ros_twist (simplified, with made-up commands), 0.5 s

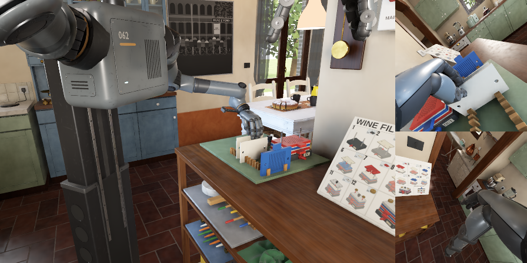R 554 -144 522, 0 0 -100, 100 0 0, 96, tips 17 -13 122, 29 106 123, 6 107 125, -18 107 121. L 311 539 114, 26 -22 -94, -73 60 -34, 0, tips 16 -39 123, 24 -53 125, 6 -54 124, -13 -55 121. Base. Camera 569 -582 499, -42 86 -30, 90 43 -3

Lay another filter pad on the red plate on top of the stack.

right_twist: {linear: {x: 0.000, y: 0.000, z: 0.000}, angular: {x: 0.00, y: 0.00, z: 0.00}}
right_gripper: {position: 0.096}
right_thumb: {thumb_x: 0.000, thumb_y: 0.000, thumb_z: 0.000}
right_index: {index_x: 0.000, index_y: 0.000, index_z: 0.000}
right_middle: {middle_x: 0.000, middle_y: 0.000, middle_z: 0.000}
right_ring: {ring_x: 0.000, ring_y: 0.000, ring_z: 0.000}
left_twist: {linear: {x: 0.002, y: -0.002, z: 0.063}, angular: {x: 0.22, y: 0.27, z: 0.00}}
left_gripper: {position: 0.000}
left_thumb: {thumb_x: 0.000, thumb_y: 0.000, thumb_z: 0.000}
left_index: {index_x: 0.000, index_y: 0.000, index_z: 0.000}
left_middle: {middle_x: 0.000, middle_y: 0.000, middle_z: 0.000}
left_ring: {ring_x: 0.000, ring_y: 0.000, ring_z: 0.000}
cmd_vel: {linear: {x: 0.000, y: 0.000}, angular: {z: 0.000}}
